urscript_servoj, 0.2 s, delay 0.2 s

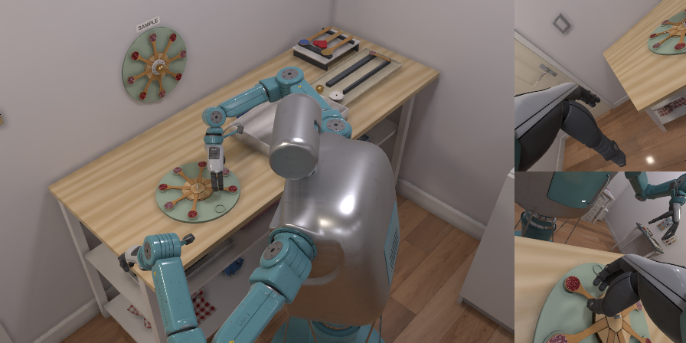R joints 105 54 -100 103 123 -64 -68, 463 -184 845, 0 0 -100, -28 96 0, 26, tips 15 26 124, 24 67 125, 6 67 126. L joints 65 77 -28 132 79 -82 35, 457 305 972, 0 0 -100, -97 26 0, 96, tips 15 12 123, 21 -106 124, 4 -106 125. Torso joints 189. Base. Camera -111 996 2120, 25 -68 -68, -94 -33 -2
servoj([1.8331, 0.9438, -1.7471, 1.7979, 2.1474, -1.1087, -1.1852]) # right
rq_move(186) # right
set_thumb([0.015, 0.026, 0.124]) # right
set_index([0.024, 0.067, 0.125]) # right
set_middle([0.006, 0.067, 0.126]) # right
servoj([1.1325, 1.3521, -0.4937, 2.3102, 1.3727, -1.4374, 0.6083]) # left
rq_move(0) # left
set_thumb([0.015, 0.012, 0.123]) # left
set_index([0.021, -0.106, 0.124]) # left
set_middle([0.004, -0.106, 0.125]) # left
set_torso([0.189])
set_base([0.000, 0.000, 0.0000])

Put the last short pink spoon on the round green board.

servoj([1.8205, 0.9438, -1.7495, 1.7996, 2.1393, -1.0986, -1.1893]) # right
rq_move(222) # right
set_thumb([0.015, 0.032, 0.124]) # right
set_index([0.024, 0.059, 0.125]) # right
set_middle([0.006, 0.058, 0.126]) # right
